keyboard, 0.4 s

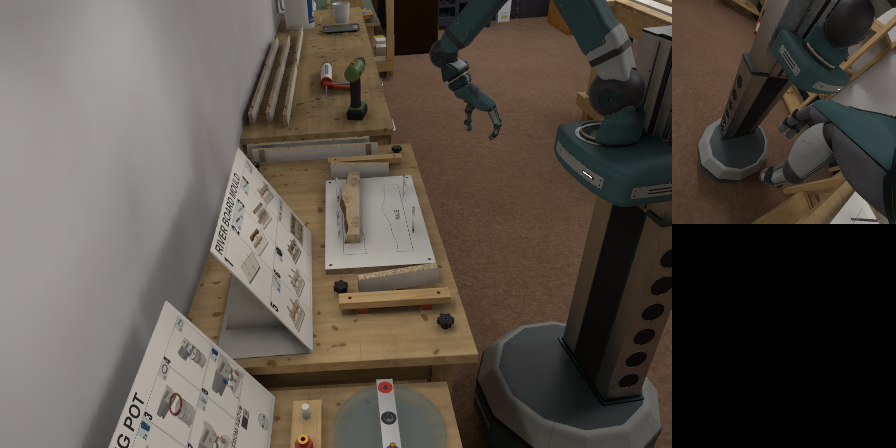R 370 605 1377, 8 99 8, 69 0 -73, 63, tips 15 8 125, 24 86 126, 6 86 125. Base. Camera 732, -4 54 84, 100 7 0

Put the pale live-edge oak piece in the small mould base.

B 0 0 10.7
